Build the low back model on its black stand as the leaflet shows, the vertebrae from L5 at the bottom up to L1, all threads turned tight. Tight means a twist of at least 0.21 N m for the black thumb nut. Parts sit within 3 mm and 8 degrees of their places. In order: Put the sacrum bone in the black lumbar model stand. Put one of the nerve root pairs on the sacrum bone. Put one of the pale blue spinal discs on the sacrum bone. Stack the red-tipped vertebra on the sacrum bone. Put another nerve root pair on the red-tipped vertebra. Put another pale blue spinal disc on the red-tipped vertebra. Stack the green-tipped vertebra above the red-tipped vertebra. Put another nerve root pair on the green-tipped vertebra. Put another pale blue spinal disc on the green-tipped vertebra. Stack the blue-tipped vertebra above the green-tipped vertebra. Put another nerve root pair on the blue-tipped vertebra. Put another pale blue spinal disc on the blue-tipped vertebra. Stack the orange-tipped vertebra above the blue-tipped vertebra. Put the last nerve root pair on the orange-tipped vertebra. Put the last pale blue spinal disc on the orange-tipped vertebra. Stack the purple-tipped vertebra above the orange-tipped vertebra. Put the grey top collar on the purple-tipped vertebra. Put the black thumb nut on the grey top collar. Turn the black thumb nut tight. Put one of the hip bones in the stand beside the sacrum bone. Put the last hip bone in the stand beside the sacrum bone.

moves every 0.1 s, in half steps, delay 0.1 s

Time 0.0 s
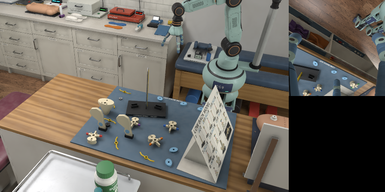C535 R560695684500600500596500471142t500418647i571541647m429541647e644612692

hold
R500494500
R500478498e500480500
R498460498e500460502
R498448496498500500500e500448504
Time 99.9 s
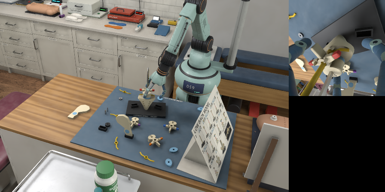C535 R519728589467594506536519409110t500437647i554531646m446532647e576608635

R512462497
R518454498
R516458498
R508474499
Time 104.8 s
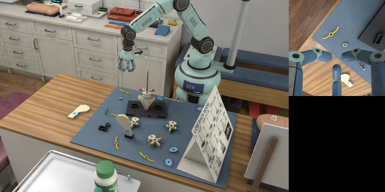C535 R481716629496600502489502401022t500481633i516509632m484509632e554611654

R506568501
R506568503
R508566503
R510566503
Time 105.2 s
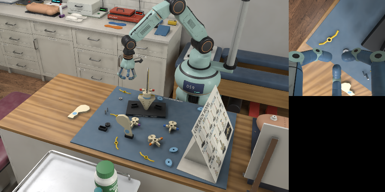C535 R482730629496600502489502401022t500481633i516509632m484509632e549615652

R512564503
R512556505
R512548505
R508534503
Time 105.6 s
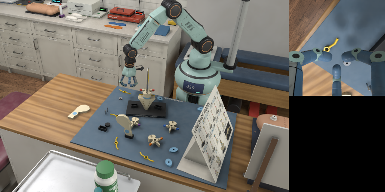C535 R484744630496600502489502401022t500481633i516509632m484509632e545620650

R506524503
R504514502
hold
hold
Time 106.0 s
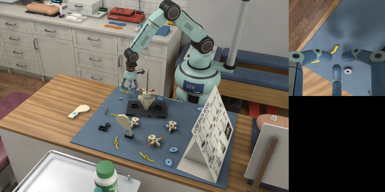C535 R486750631496600502489502401022t500481633i516509632m484509632e543623649

hold
R500514500
R500530502502500502500
R500536502
R500534502
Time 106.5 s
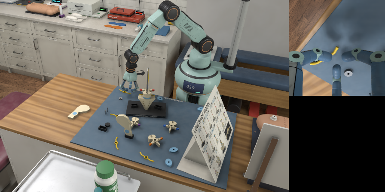C535 R486753631496600503489502401022t500481633i516509632m484509632e541624648

R500530502
R498526502
R498516502
hold
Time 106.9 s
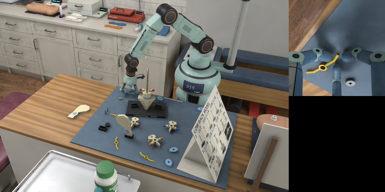C535 R485759631495600503489503401022t500481633i516509632m484509632e539628647

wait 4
R500502500
hold
R500502500
R500504500
R500502500t500505500i496498501m504498500
hold
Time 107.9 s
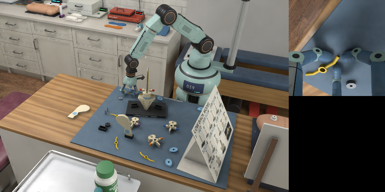C535 R485761631495600503489502401022t500481633i516509632m484509632e538629647

R500502500t500505500m504498500
Rt500504500i496498500m504497500
Rt500504500i496498500m504497500
Rt500504500i496498500m504497500
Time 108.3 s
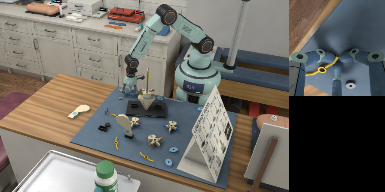C535 R486760631495600503489502401012t500487633i513507632m488507633e538629647

Rt500500499i499500500m501499499
Rt500502498i497498498m504498497
Rt500503497i496498496m505497495
Rm505497497
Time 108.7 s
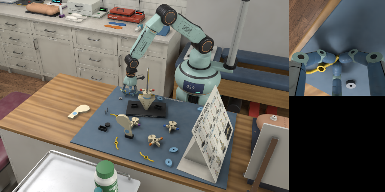C535 R486760631495600503489502401009t500488633i511507632m490506633e538629647

R498500500i496497498m503497498
hold
R500502500i497497498m501497498
hold
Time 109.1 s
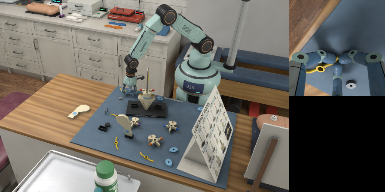C535 R485761631495600503489503401007t500489632i510507632m492506632e538629647

hold
hold
R500492500
R500480500500502500500
